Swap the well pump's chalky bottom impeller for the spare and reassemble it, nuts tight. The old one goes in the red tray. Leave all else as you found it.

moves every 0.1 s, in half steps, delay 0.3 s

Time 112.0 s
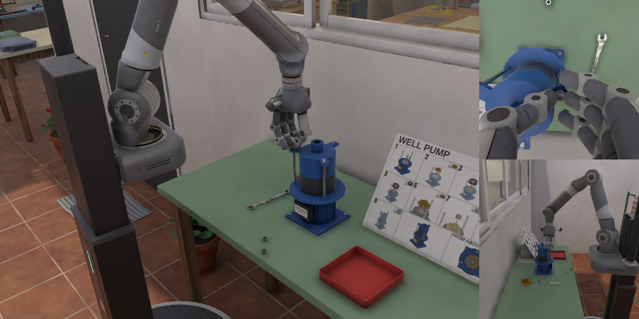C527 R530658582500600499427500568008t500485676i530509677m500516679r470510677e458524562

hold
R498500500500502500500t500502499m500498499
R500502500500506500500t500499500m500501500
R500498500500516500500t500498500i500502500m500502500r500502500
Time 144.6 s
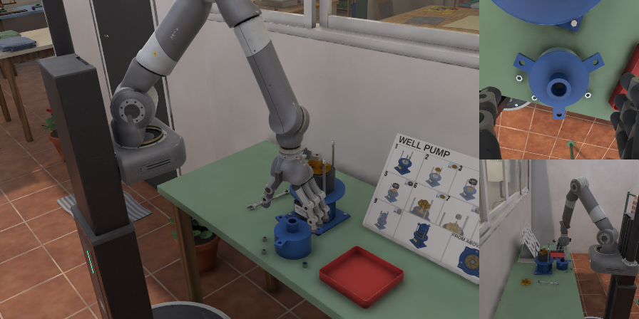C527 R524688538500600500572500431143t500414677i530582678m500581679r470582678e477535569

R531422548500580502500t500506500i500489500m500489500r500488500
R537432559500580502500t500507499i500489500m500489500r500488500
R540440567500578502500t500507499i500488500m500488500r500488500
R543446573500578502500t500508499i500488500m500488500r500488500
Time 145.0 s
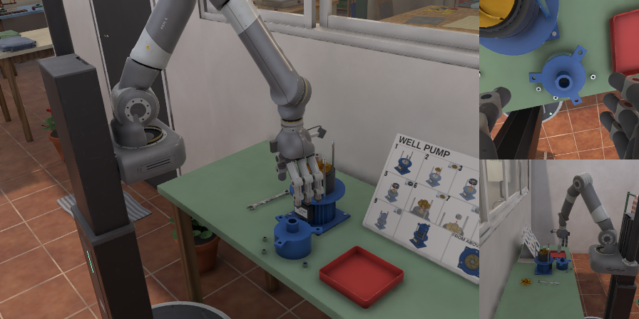C527 R528670544501600500524500403120t500424677i530569678m500567678r470568678e466530580

R545452574500578500500t500509500i500488500m500488500r500488500
R548460578500578500500t500510500i500488500m500488500r500488500
R545470576500574502500t500511500i500488500m500488500r500488500
R537492563500562502500t500511500i500488500m500488500r500488500
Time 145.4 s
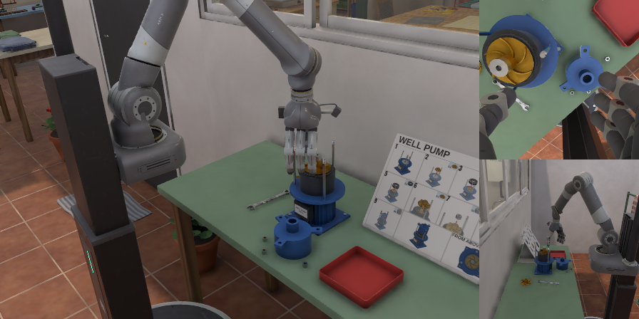C527 R538655561500600500457500410096t500433676i530554678m500553678r470552678e462531593

R527512545500546500500t500511500i500488500m500488500r500488500
R515514520500524500500t500510500i500488500m500488500r500488500
R505506505500508500500t500512500i500488500m500494500r500494500
R500500500t500512500i500495500m500495500r500495500
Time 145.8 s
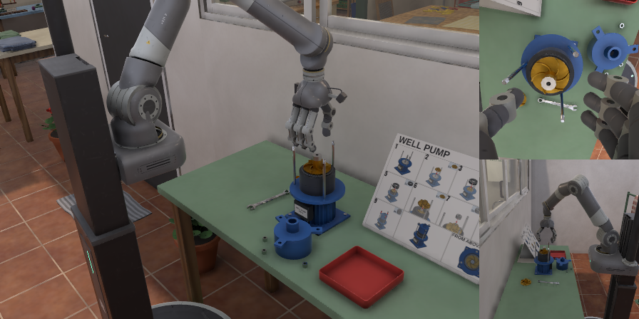C527 R546653575500600500420499439071t500445676i530540678m500539678r470539678e464537605

Rt500512500i500496500m500496500r500496500
Rt500512500i500498500
Rt500512500
Rt500503499i500497499m500497499r500497499
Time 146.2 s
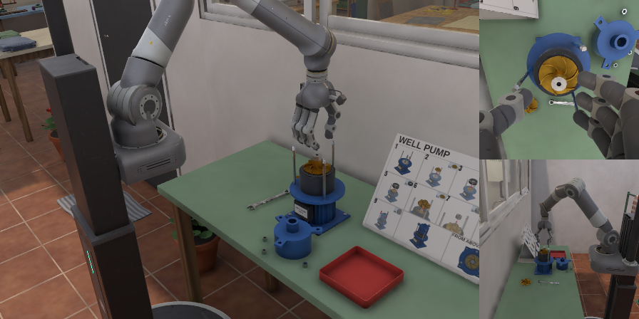C527 R546653575499600500418499443050t500457676i530531678m500531678r470531678e465538606

R500512500t500509497i500494498m500494498r500494498
R500532500t500503499i500499500m500499500r500499500
R500544500t500510498i500497499m500497499r500497499
R500546498t500500501i500503501m500503501r500503501
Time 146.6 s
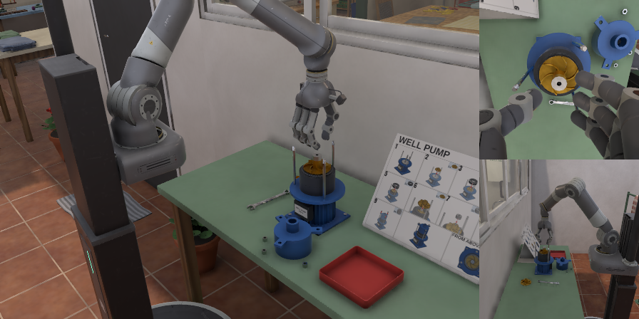C527 R546654575500600500418499442037t500466675i530527677m500527677r470527677e465539606

R498540498r500503501
R498534500
R500520502
R500508500
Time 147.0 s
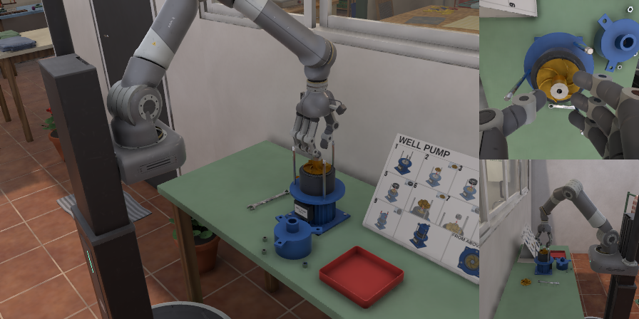C527 R546663575499600500418499442031t500472675i530526677m500526677r470526677e469542608

R500502498500500498500
hold
Ri500499500m500499500r500499500
Rt500508500i500491500m500491500r500491500
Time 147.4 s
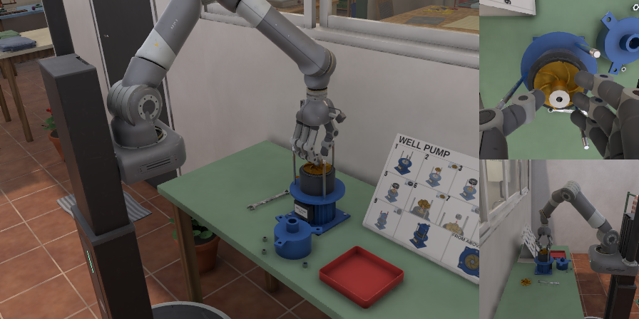C527 R546667575500600500418500442035t500469675i530528678m500528678r470528678e471543608

Rt500511500i500488500m500488500r500488500
Rt500511500i500489500m500489500r500489500
Rt500504500i500495500m500501500r500494500
Rt500505498i500498499m500495498r500498499
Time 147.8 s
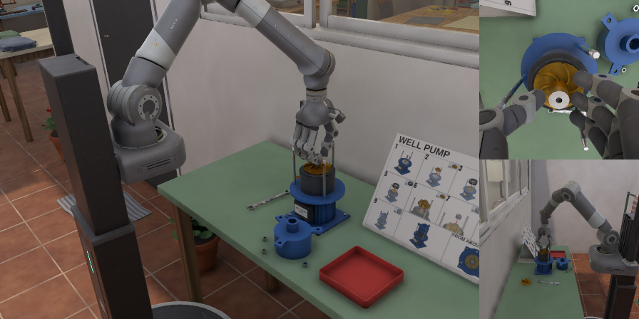C527 R546667575500600500418500442023t500475676i530520678m500522679r470520678e470543608

Rt500516493i500494497m500489496r500494497
Rt500526488i500489495m500482494r500488495
Rt500528487i500488495m500481493r500488495
Rt500527487m500479492r500490496
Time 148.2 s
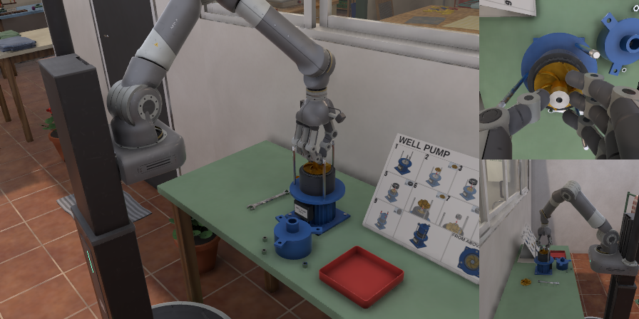C527 R546667575500600500418500442022t500477676i530516677m500522679r470516677e470543608

Rt500526488i500495499m500477492
Rm500476492
Rr500499500
Rt500524489
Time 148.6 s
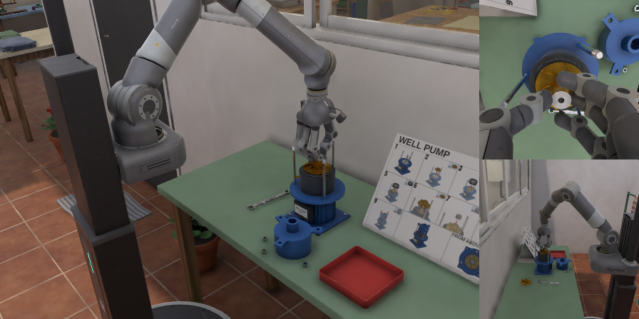C527 R547667576500600499418500442020t500480675i530504672m500524679r470503672e471544609

R495498497502494500500
R495498497502484500500t500523490i500501500m500477492r500501501
R495498497500474500500t500522490
R495498497500466500500t500521491m500478493r500502501
R495498497500456500500i500501501
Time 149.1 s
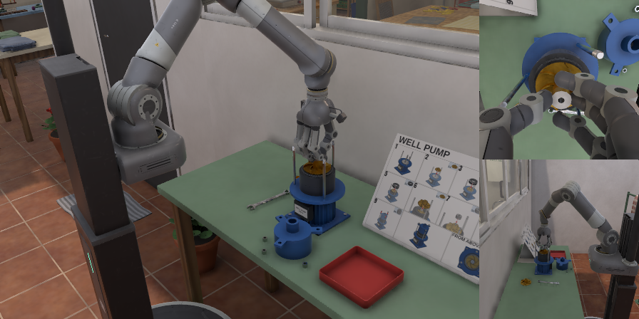C527 R547667576500600500421500439020t500480675i530503673m500524679r470502672e471543608

R495498497500448498500
R495498495500442498500
R497498494500436500500
R497500494500434500500t500520492i500501500
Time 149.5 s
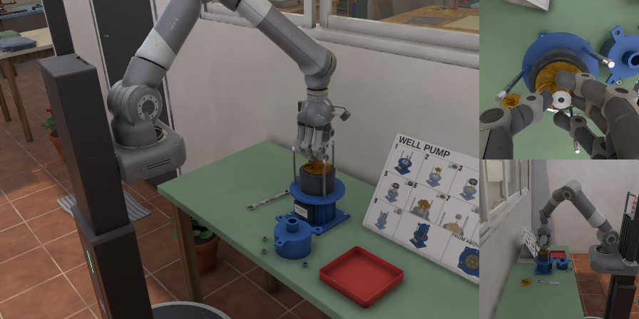C527 R547667576500600500444500417020t500480675i530504673m500524679r470504673e471541604

R497498494502434500500t500519492r500501500
R499498494502450500500
R499500494500472500500t500518492m500479492
R499500494500488500500
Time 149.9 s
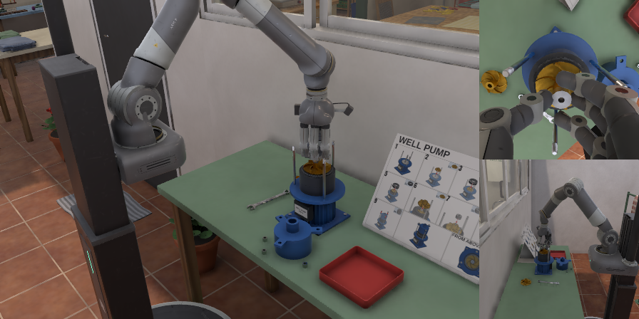C527 R546667576500600500489500401020t500480675i530505674m500524679r470504673e471538597

hold
hold
R500500498
hold
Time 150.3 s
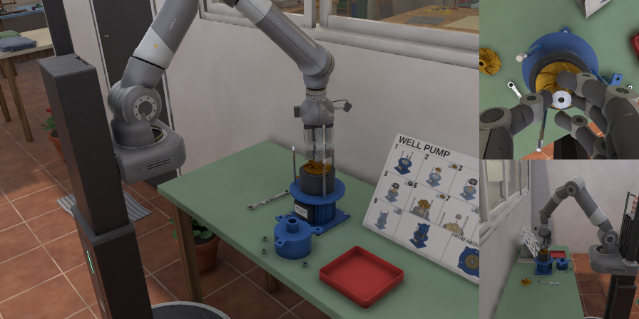C527 R546667576500600500502500400020t500480675i530505674m500524679r470505673e471537596

Rt500520492i500499500m500477492r500499500
hold
R500500500
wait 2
R500500498
Rt500517493m500478493
R499500496500480500500t500508497m500490497
R501500494500452500500t500499500m500501500
R501500494500428500500i500501500r500501500
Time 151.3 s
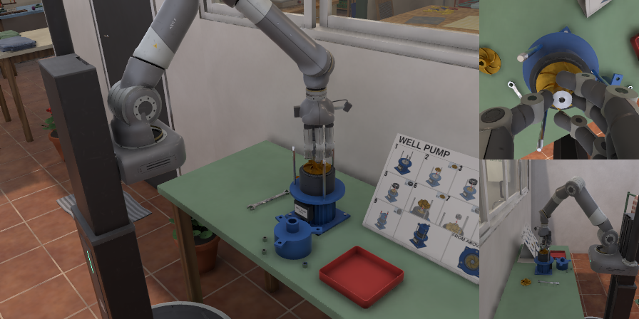C527 R546667576500600500502500400020t500481675i530505674m500524679r470504673e471537596

R501500494500412500500
R499500496500402500500
R499500496500400500500
R502500498500400500500t500503499
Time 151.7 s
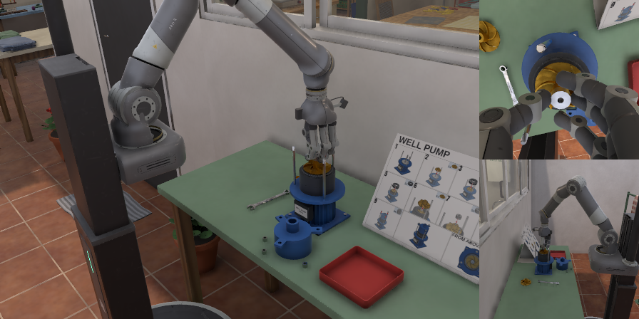C527 R546667576500600500558500418025t500477676i530505674m500526679r470505673e471535590

R502500498500400500500t500504499
R502500498500400500500m500499500
R502498498500400500500t500505499
R504498497500400500500
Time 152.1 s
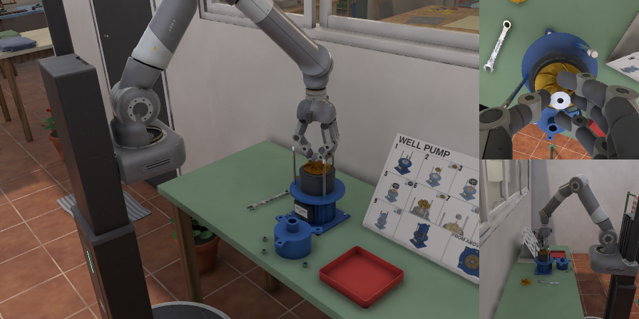C527 R546667576500600499596500471025t500477676i530506674m500526679r470505673e471533583

R504500497500400500500t500505498
R504500499500400500500t500506498
R504500499500400500500
R504498501502400500500t500506498
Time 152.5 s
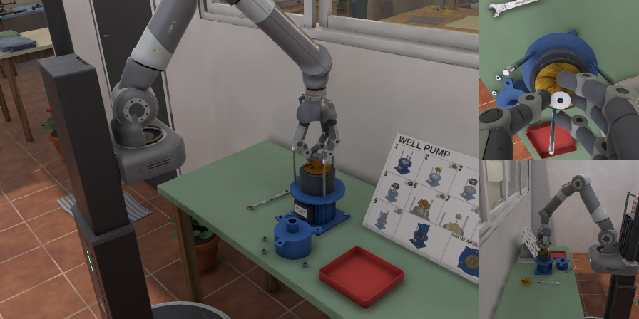C527 R546667575500600499590500545024t500478676i530506674m500525679r470505673e472532576

R504498501502400500500
R505500503500400500500t500507498m500498500
R503500504500400500500
R503498506500400500500
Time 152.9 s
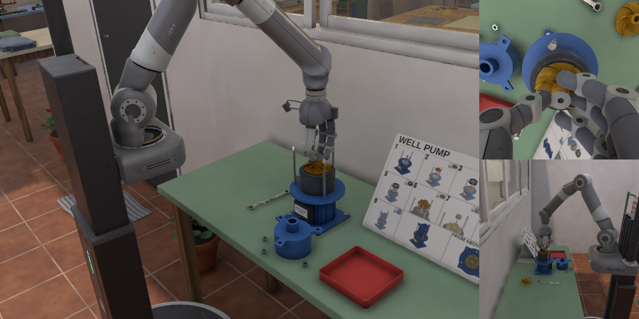C527 R546667575500600500526500597024t500479675i530506674m500526680r470505673e472532569

R503498506500398500500t500507497
R501500506500398500500m500497499
R499500506500402500500
R499498506500430500500t500507497
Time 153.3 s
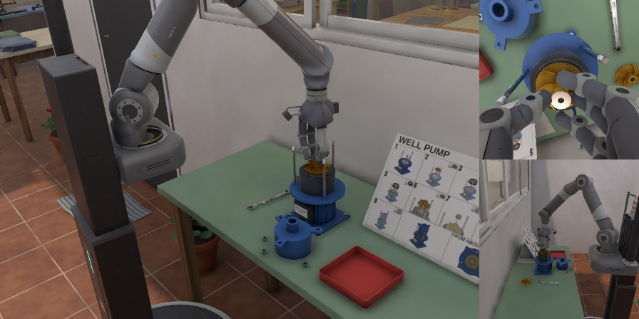C527 R546667575500600500452500588023t500479675i530506674m500526680r470505673e473532564

R499498504500470500500t500508497
hold
hold
R500500500t500508497
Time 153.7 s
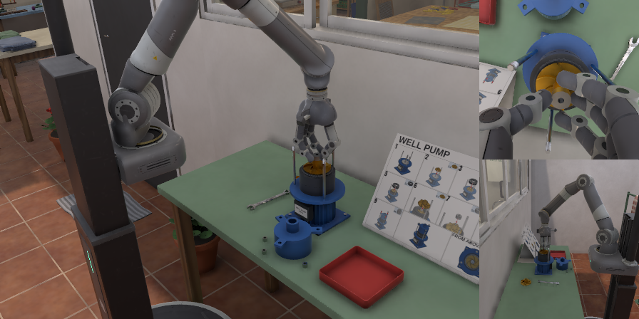C527 R547667575500600499421500562023t500479675i530506674m500526680r470505673e473533560

Rm500496499
R498498502t500508497
hold
R500500500m500495498
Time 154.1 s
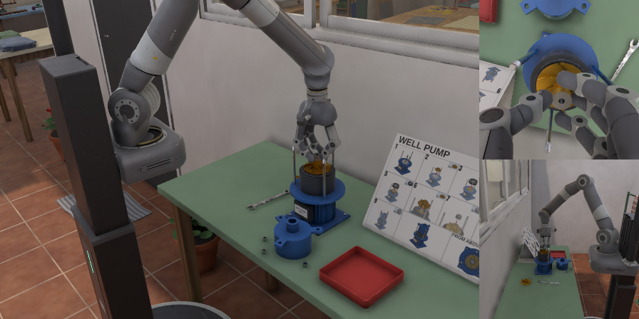C527 R547667575500600500421500562023t500480675i530506674m500526680r470505673e474533560

hold
Rm500494498
Rt500507498
Rt500504498i500503500m500496499r500503500
R497498505500502500500t500495499i500516502m500502498r500516502
R495498507500504500500t500493500i500519504r500519504
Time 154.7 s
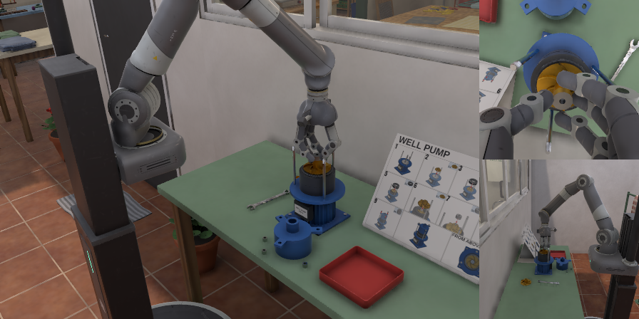C527 R547667574500600500421500562023t500481675i530506674m500527679r470505673e474533559

R497498507500510500500t500491500i500517504m500502498r500517504
R498498502500522500500t500492500i500510502m500502500r500510503
R500500500500552500500t500494500i500505501m500499501r500505501
R500500498500584500500t500498501m500499501
